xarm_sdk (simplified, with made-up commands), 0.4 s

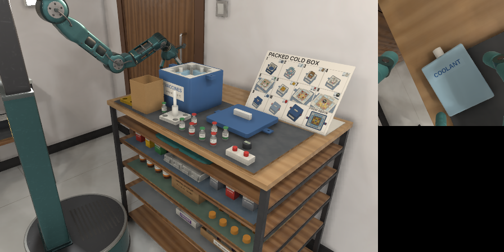R 702 97 975, 37 10 -92, -69 -64 -35, 130, tips 0 -74 152, 63 36 153, -63 36 152. Base. Camera -172 -1360 1438, 50 75 -44, 83 -56 0
arm.set_servo_cartesian([702.0, 96.8, 974.8, -159.3, -9.8, -50.6])
arm.set_gripper_position(746)
arm.move_thumb(0.0, -73.9, 152.3)
arm.move_index(62.9, 36.3, 152.7)
arm.move_middle(-63.1, 36.4, 152.4)
base.move(0.0, 0.0, 0.0)

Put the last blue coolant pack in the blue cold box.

arm.set_servo_cartesian([743.5, 106.9, 954.8, -155.4, -3.9, -67.1])
arm.set_gripper_position(832)
arm.move_thumb(0.0, -80.1, 152.9)
arm.move_index(70.4, 40.4, 153.0)
arm.move_middle(-69.6, 40.1, 152.9)
